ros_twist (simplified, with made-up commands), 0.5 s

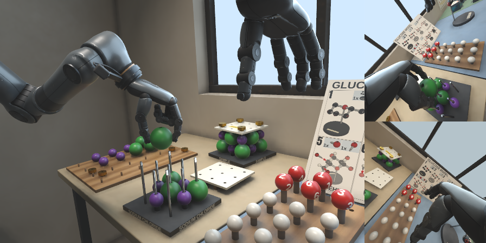R 502 -340 293, 0 0 -100, 100 0 0, 96, tips 17 -13 122, 29 106 123, 6 107 125, -18 107 121. L 469 -76 181, 0 0 -100, -86 51 0, 28, tips 17 -15 124, 26 -74 125, 6 -45 64, -14 -43 56. Base. Camera 174 -570 329, 57 80 -20, 80 -59 -8

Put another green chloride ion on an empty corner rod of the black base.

right_twist: {linear: {x: 0.000, y: 0.000, z: 0.000}, angular: {x: 0.00, y: 0.00, z: 0.00}}
right_gripper: {position: 0.096}
right_thumb: {thumb_x: 0.000, thumb_y: 0.000, thumb_z: 0.000}
right_index: {index_x: 0.000, index_y: 0.000, index_z: 0.000}
right_middle: {middle_x: 0.000, middle_y: 0.000, middle_z: 0.000}
right_ring: {ring_x: 0.000, ring_y: 0.000, ring_z: 0.000}
left_twist: {linear: {x: -0.049, y: -0.085, z: -0.036}, angular: {x: -0.01, y: 0.01, z: -0.01}}
left_gripper: {position: 0.013}
left_thumb: {thumb_x: 0.000, thumb_y: 0.000, thumb_z: 0.000}
left_index: {index_x: 0.000, index_y: 0.000, index_z: 0.000}
left_middle: {middle_x: 0.000, middle_y: 0.000, middle_z: 0.000}
left_ring: {ring_x: 0.000, ring_y: 0.000, ring_z: 0.000}
cmd_vel: {linear: {x: 0.000, y: 0.000}, angular: {z: 0.000}}
